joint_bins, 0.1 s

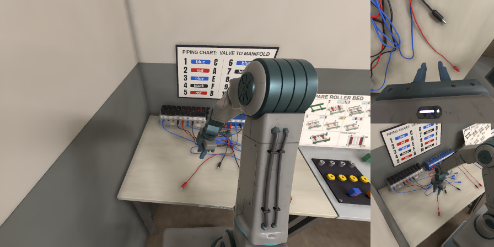R joints 4 23 7 121 16 39 -109, 474 60 96, -3 21 -98, -99 -15 0, 30. Torso joints 507. Base. Camera 8 148 706, 75 -2 -66, -2 -100 0

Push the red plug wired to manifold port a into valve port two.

125 125 134 136 121 126 115 70 128 128 128 128
